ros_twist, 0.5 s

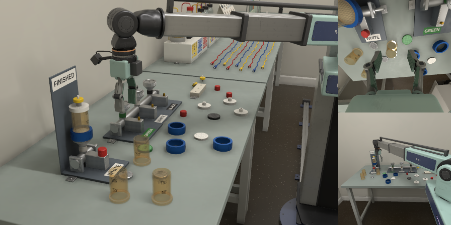R 615 -670 170, 0 0 -100, -100 9 0, 60. Base. Camera 1538 -229 560, -88 -30 -38, -32 95 0

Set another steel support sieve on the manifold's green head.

twist: {linear: {x: 0.162, y: 0.055, z: -0.151}, angular: {x: -0.01, y: -0.01, z: 0.12}}
gripper: {position: 0.060}
cmd_vel: {linear: {x: 0.000, y: 0.000}, angular: {z: 0.000}}
